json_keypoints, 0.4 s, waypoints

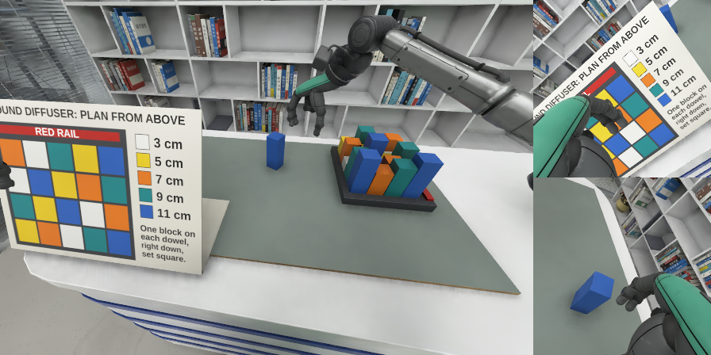R 706 -100 167, -1 -1 -100, 77 63 -2, 63, tips 15 8 125, 24 86 126, 7 86 126, -10 40 66, -21 39 60. L 364 313 253, 0 -1 -100, -98 20 0, 62, tips 15 -8 124, 24 -86 125, 6 -86 125, -10 -40 66, -21 -39 60. Base. Head 0 22. Camera 241 0 393, 75 0 -66, 0 -100 0
{"right": {"points": [707.8, -98.6, 286.9, 674.3, -125.9, 167.6, 738.5, -73.6, 166.3], "thumb": [14.7, 8.0, 124.6], "index": [23.8, 85.7, 125.7], "middle": [6.6, 86.0, 125.9], "ring": [-9.8, 40.2, 65.9], "little": [-20.9, 39.1, 59.7]}, "left": {"points": [364.2, 314.0, 372.7, 323.5, 321.5, 252.8, 404.2, 305.4, 252.6], "thumb": [15.5, -8.3, 123.9], "index": [23.5, -85.5, 125.1], "middle": [6.1, -85.6, 124.9], "ring": [-10.1, -40.1, 66.0], "little": [-21.5, -39.4, 59.8]}, "base": [0.0, 0.0, 0.000], "head": [0.000, 0.376]}

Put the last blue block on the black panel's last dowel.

{"right": {"points": [736.8, -34.3, 267.4, 711.2, -68.1, 147.7, 762.0, -2.1, 147.2], "thumb": [14.8, 8.1, 124.6], "index": [23.7, 85.9, 125.7], "middle": [6.6, 86.1, 125.9], "ring": [-9.9, 40.3, 65.5], "little": [-20.6, 39.1, 59.8]}, "left": {"points": [364.2, 314.2, 372.7, 323.6, 321.4, 252.7, 404.2, 305.4, 252.6], "index": [23.5, -85.7, 125.1], "middle": [6.1, -85.7, 125.0], "ring": [-10.2, -40.1, 65.8], "little": [-21.0, -39.4, 59.5]}, "base": [-0.2, -0.2, 0.000]}
